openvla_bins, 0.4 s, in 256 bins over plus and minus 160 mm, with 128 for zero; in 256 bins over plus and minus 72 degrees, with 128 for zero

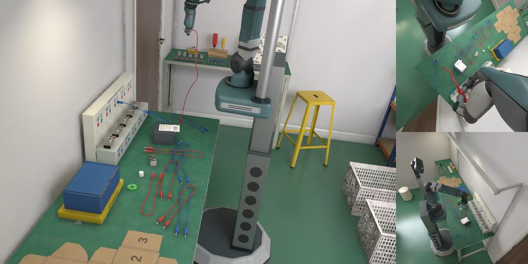R -52 -541 1946, -15 30 94, -15 93 -32, 0, tips 20 36 106, 19 57 107, 7 45 63. Base. Camera 1824, 8 -88 -47

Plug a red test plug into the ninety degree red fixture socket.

128 128 128 128 128 128 0 128 128 128 128 128 128 128 128 128 128 128 128
